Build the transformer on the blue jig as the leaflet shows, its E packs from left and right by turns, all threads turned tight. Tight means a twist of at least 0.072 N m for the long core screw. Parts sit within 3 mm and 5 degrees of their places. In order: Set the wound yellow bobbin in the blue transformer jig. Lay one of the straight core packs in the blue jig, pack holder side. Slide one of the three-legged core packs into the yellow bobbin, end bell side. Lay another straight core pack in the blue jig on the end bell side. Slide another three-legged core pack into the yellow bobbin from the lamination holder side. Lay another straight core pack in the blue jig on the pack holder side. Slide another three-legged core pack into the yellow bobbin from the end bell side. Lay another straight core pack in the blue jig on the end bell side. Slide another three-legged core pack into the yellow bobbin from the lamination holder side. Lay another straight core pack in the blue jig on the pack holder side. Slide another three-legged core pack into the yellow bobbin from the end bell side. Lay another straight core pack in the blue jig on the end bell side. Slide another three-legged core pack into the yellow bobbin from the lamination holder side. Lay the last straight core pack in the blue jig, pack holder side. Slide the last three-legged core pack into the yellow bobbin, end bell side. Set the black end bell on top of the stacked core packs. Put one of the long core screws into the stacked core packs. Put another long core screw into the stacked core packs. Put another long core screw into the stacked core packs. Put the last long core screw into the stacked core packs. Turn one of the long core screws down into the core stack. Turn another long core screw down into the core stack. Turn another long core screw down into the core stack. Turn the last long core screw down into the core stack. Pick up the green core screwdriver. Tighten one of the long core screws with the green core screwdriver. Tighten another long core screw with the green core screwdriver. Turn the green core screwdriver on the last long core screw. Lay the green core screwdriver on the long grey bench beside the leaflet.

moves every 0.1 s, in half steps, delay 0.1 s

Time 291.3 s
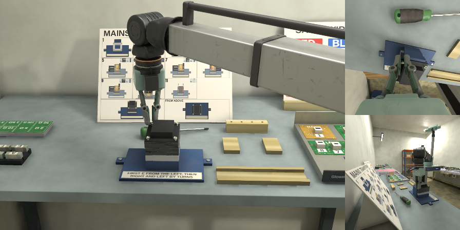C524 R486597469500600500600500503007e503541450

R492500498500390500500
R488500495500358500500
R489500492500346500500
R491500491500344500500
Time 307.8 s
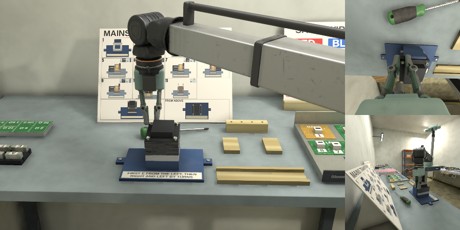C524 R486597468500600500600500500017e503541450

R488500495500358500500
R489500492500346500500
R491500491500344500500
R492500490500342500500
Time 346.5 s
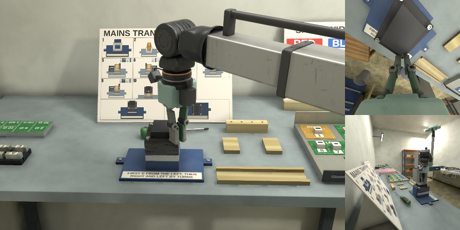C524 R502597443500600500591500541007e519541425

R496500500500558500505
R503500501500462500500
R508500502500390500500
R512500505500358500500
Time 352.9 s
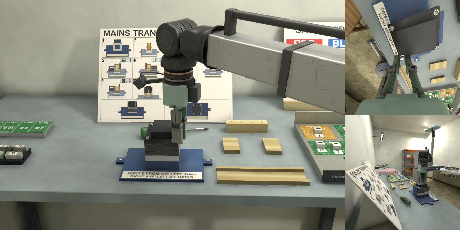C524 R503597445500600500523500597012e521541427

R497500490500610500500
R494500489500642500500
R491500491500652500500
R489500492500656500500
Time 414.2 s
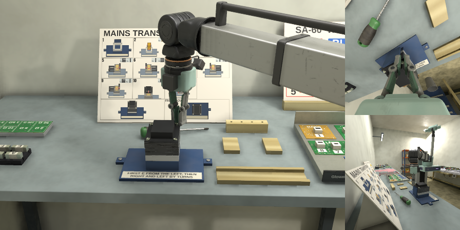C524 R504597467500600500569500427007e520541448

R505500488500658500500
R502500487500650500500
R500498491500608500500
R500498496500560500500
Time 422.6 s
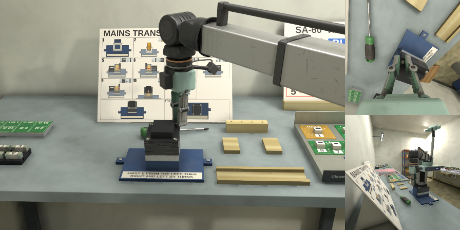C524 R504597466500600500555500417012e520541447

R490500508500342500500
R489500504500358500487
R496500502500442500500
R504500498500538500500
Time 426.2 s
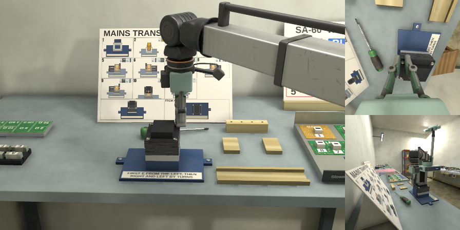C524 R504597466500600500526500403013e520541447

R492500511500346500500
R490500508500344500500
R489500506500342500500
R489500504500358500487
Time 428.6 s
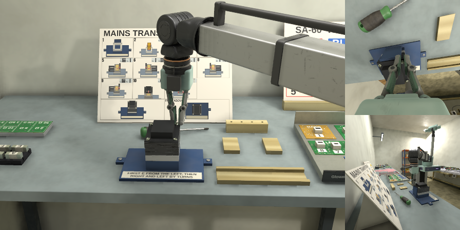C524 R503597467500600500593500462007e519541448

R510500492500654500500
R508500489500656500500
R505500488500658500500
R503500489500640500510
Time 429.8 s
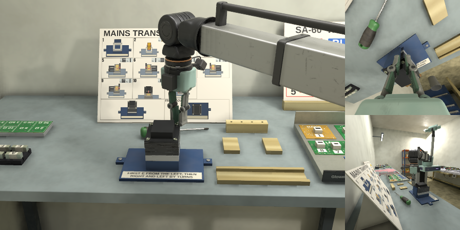C524 R503597467500600500586500448012e519541448

R496500500500442500500
R504500500500536500500
R508500498500610500500
R511500494500642500500
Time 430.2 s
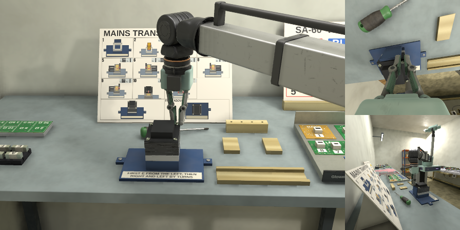C524 R503597467500600500593500462008e519541448

R510500492500654500500
R508500489500656500500
R505500488500658500500
R503500489500650500500
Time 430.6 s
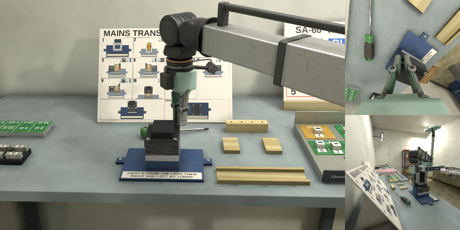C524 R504597466500600500541500409007e520541447

R501500493500608500500
R500500496
hold
R500500500500508500500
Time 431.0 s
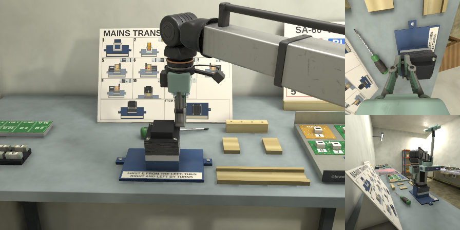C524 R504597465500600500484500401007e521541445

hold
hold
hold
R500500504500450500510
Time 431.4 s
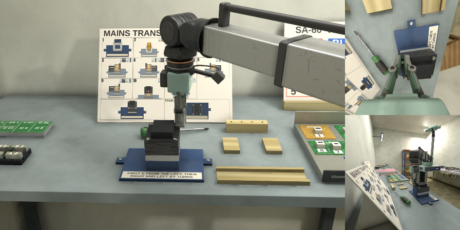C524 R504597465500600500483500402007e521541445

R499500510500400500504
R498500513500362500500
R495500512499348498500
R494500510500344500500
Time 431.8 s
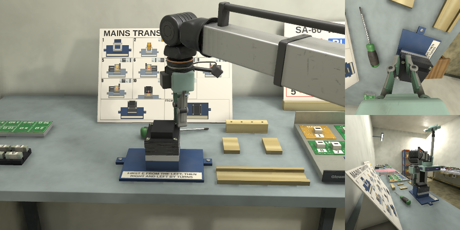C524 R504597466500600500535500406012e520541447

R490500508500344500500
R489500506500344500500
R489500504500360500488
R495500503500442500500
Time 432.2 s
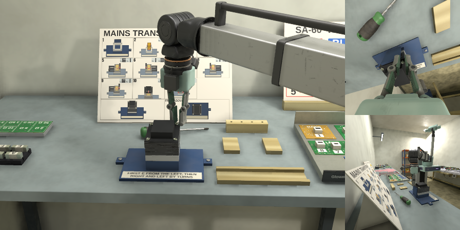C524 R503597467500600500595500468009e519541448

R503500501500536500500
R508500498500610500500
R511500494500642500500
R510500492500654500500
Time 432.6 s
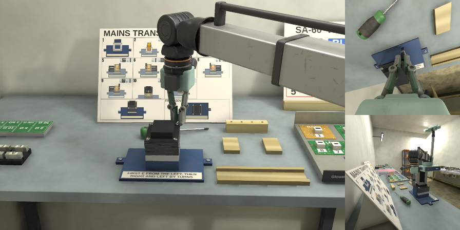C524 R503597467500600500583500444007e519541448

R509500491500656500500
R505500488500658500500
R503500489500640500510
R500500496500558500505
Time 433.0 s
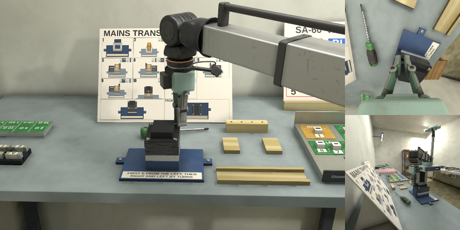C524 R504597465500600500520500402007e520541447

R499500503500462500500
R498500508500390500500
R495500512500358500500
R492500511500348500500
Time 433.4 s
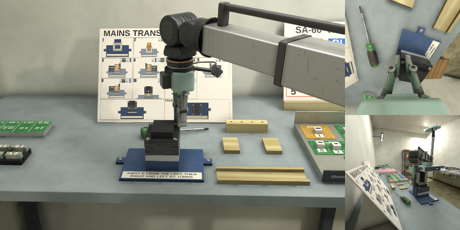C524 R504597466500600500546500411012e520541447

R491500509500344500500
R489500506500342500500
R489500504500358500487
R496500502500442500500
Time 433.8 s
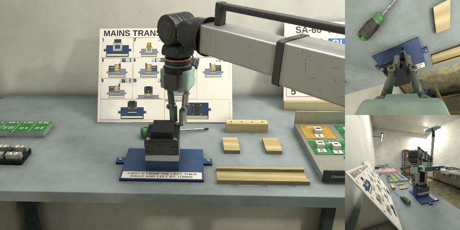C524 R503597467500600500595500468012e519541448

R504500500500538500500
R508500498500610500500
R511500494500642500500
R510500492500654500500
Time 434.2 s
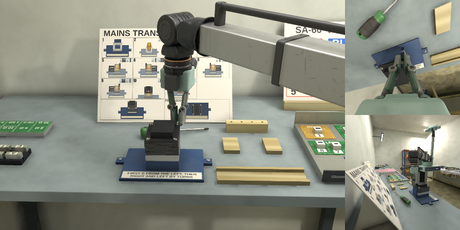C524 R503597467500600500583500444007e519541448

R509500491500656500500
R505500488500658500500
R503500489500640500510
R500500496500558500505
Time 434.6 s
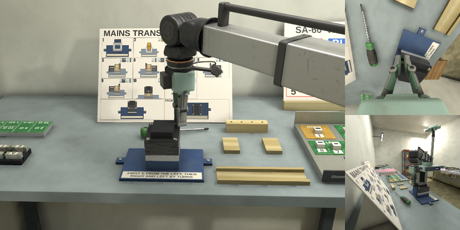C524 R504597465500600500510500401007e521541446

R499500503500462500500
R499500510500390500500
R495500512500358500500
R492500511500348500500
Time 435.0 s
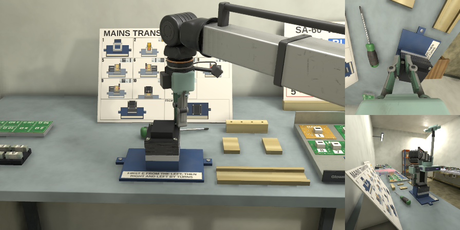C524 R504597466500600500546500411012e520541447

R491500509500344500500
R489500506500342500500
R489500504500358500487
R494500501500442500500
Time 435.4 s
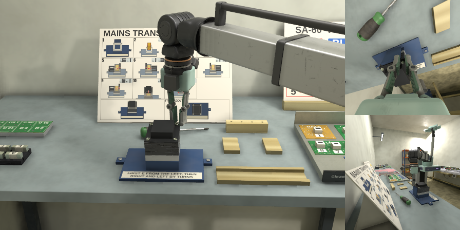C524 R503597467500600500595500469012e519541448

R504500498500538500500
R510500497500610500500
R511500494500644500500
R510500492500654500500
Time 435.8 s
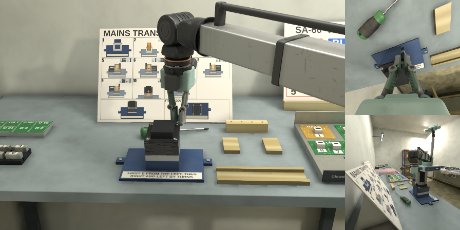C524 R503597467500600500588500453007e519541448

R508500489500656500500
R505500488500656500500
R502500487500648500500
R500500491500608500500
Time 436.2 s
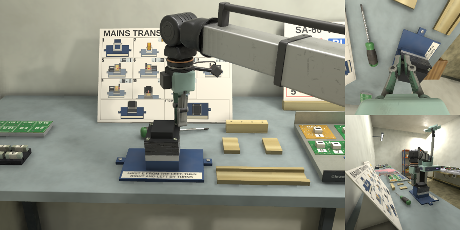C524 R504597465500600500520500402007e520541447

R500500496500560500500
hold
hold
hold
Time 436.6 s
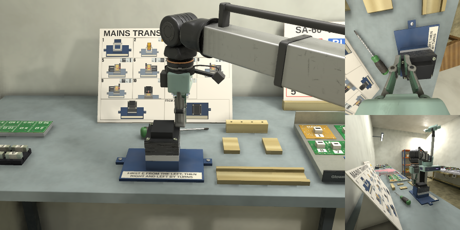C524 R504597465500600500483500401007e521541445

hold
R500500504500450500510
R499500510500402500505
R497500511500364500500
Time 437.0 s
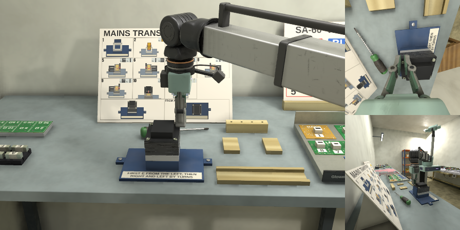C524 R504597465500600500505500400017e521541446

R495500512500350500500
R494500510500344500500
R491500509500342500500
R489500506500342500500
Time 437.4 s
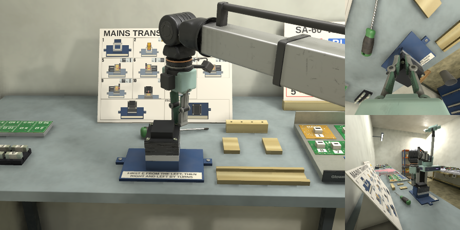C524 R503597467500600500579500439012e520541448

R489500504500360500487
R495500503500442500500
R503500501500538500500
R508500498500610500500
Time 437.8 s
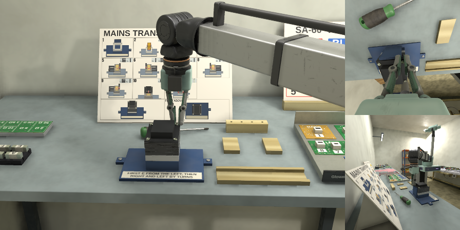C524 R502597467500600500599500485007e518541448

R511500494500642500500
R510500492500652500500
R508500489500656500500
R505500488500658500500
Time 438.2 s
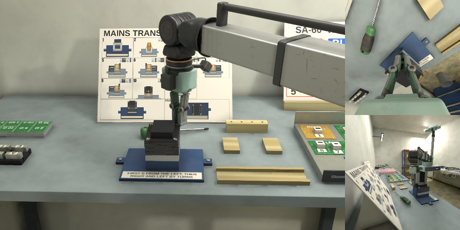C524 R504597466500600500560500420007e520541448

R502500487500650500500
R500500491500608500500
R500500496500560500500
hold
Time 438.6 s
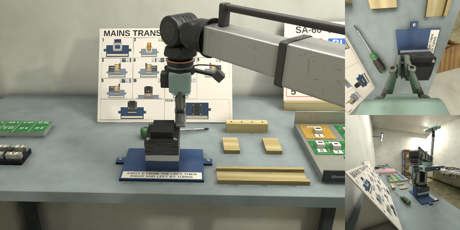C524 R504597465500600500486500401007e521541446

hold
hold
hold
R500500500500500500510
R500500500500500500505
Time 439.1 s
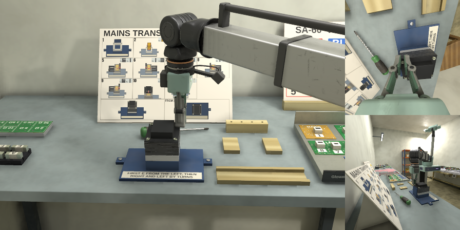C524 R504597465500600500483500401007e521541445

hold
hold
R500496500
R500490500
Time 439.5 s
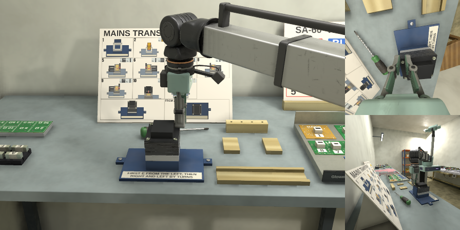C524 R504597465500600500483500401012e521541445

R500480500
R500470500
R501468502500496500500
R499478503500492500500
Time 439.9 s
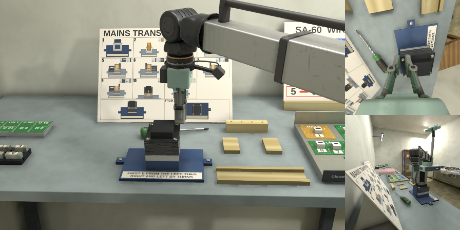C524 R504594465500600500483500401012e521539445

R499490507500482500500
R500498512500468500500
R498500517500452500500
R498502522500434500500
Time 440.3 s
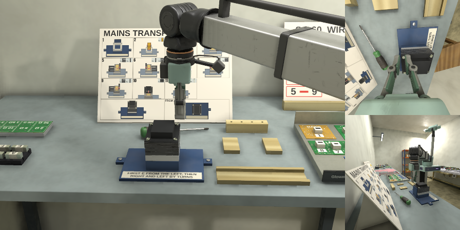C524 R504592466500600500495500400012e520537446

R496502525499420503537
R493504529499410503500
R492506532497402504500
R491510533496398505500
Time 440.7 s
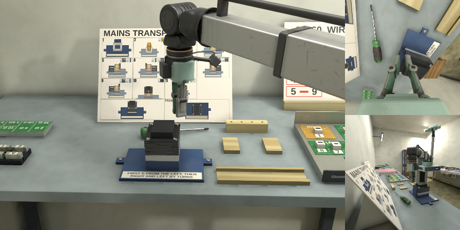C524 R503592471498600499546500411012e520537452

R490512531494398506500
R489514529492398507500
R489518529490398508500
R489520529488396507500
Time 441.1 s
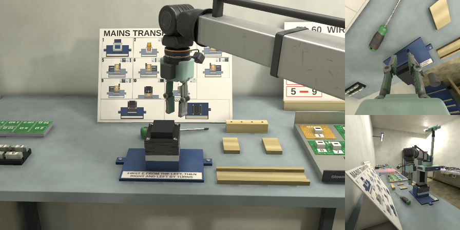C524 R502594475497600495583499445040e519538458

R488522527484396504500
R487524526481396503500
R487526526479398500500
R484528525477398496500
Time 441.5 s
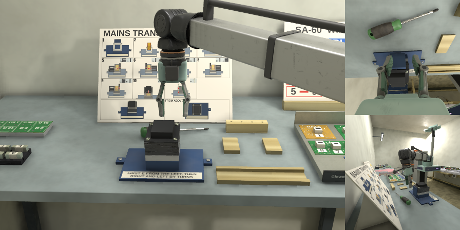C524 R499599480502599483600499508049e513543470

R484526525476398493500
R482526526475396488500
R484524525475396484500
R484526525477398479500
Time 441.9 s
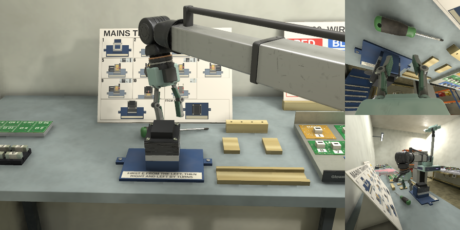C524 R497603484520595476578499562049e501549478

R481524524478398473500
R479520525481398469500
R479516523486400467500
R480514522490406465500
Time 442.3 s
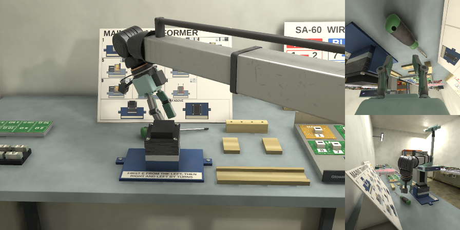C524 R494607489547587486531499595049e484556478

R482512521495416466500
R483508519497430470500
R487506514501446477500
R490504510502462483500
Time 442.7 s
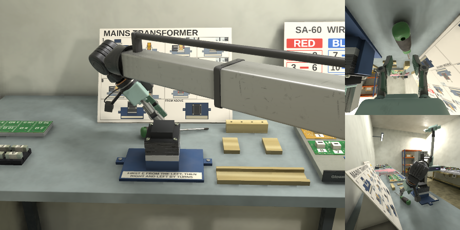C524 R491608492563577507488500599049e473563470

R494504506501476490500
hold
hold
hold
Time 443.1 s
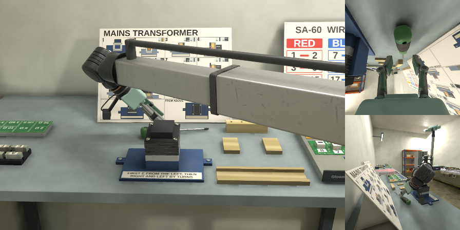C524 R490609492565574515478500598049e471565467

hold
R499506503502502495500
R500516504502504492500
R498528505502504487500
R499536503503502485500
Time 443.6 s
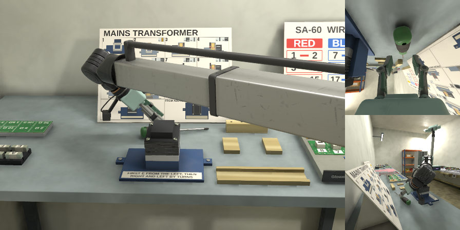C524 R490610493567572514479500598049e469568468

R501538502502500487500
R500538500501500490500
R501528502
R500520500
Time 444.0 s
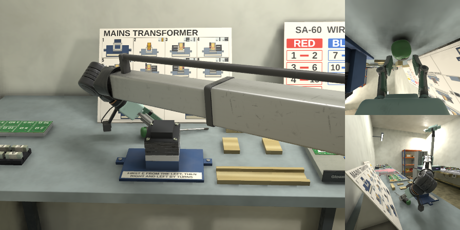C524 R490616493572567515480500598049e467576468

hold
hold
hold
R500500500500500500476
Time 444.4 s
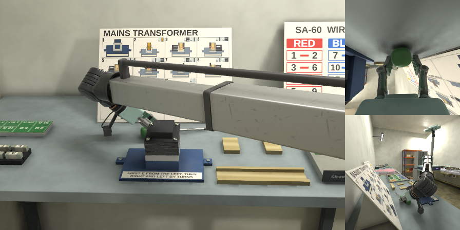C524 R490618493573567515480500598049e467577468

hold
hold
hold
hold
hold
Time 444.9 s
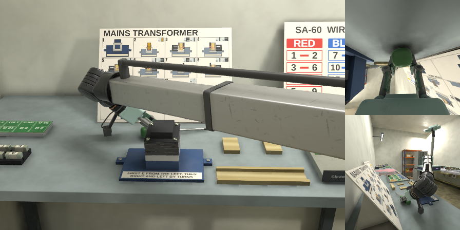C524 R490618493573567515480500598031e467577468

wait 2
R500492500
R500478500
R500452500
R500426500
R500394500
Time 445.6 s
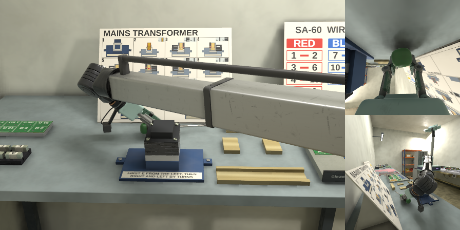C524 R490612493573567515480500598031e467571468

R501368497501500502500
R495346491500496512500
R489334481494492526500
R482332462487484551500
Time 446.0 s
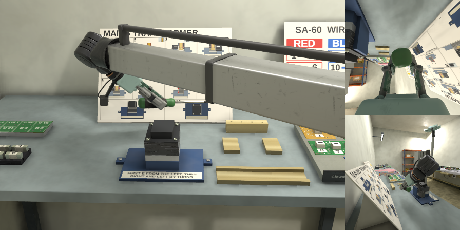C524 R489589492568571516478500598031e469548466

R474340444479478573500
R469360428471472589500
R468382417466470596500
R472412415463468595500
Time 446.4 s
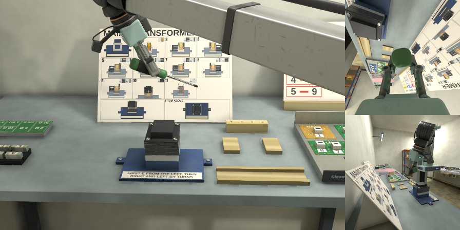C524 R485565482528595510464501593031e486514459

R477436412461468590500
R483462411458466582500
R492480411457466576500
R499492411457466567500
